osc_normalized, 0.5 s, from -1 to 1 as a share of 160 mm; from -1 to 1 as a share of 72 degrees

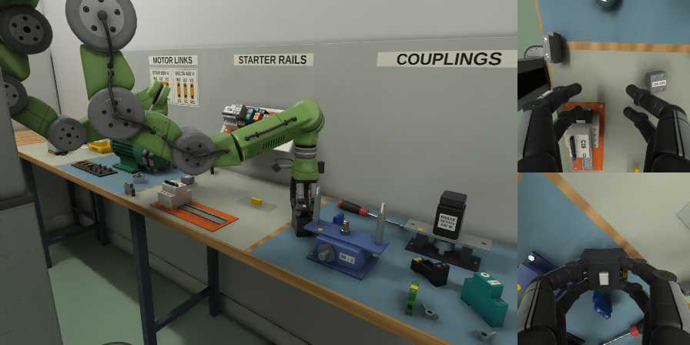R 481 -413 69, 0 -1 -100, 73 69 -1, 37, tips 18 -26 145, 18 27 145, -18 27 145, -18 -26 145. L 422 133 100, 0 0 -100, 100 0 0, 61, tips 19 38 147, 18 -39 147, -18 -39 147, -18 38 147. Base. Camera -260 -833 439, 75 58 -30, 62 -79 1

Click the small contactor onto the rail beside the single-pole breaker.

[-0.022, 0.171, 0.153, 0.002, 0.001, 0.093, 0.66, 0.000, 0.000, 0.000, 0.000, 0.000, 0.000, 0.000, 0.000, 0.000, 0.000, 0.000, 0.000, 0.000, 0.000, 0.000, 0.000, 0.000, 0.000, 0.03, 0.000, 0.000, 0.000, 0.000, 0.000, 0.000, 0.000, 0.000, 0.000, 0.000, 0.000, 0.000, 0.000, 0.000, 0.000]
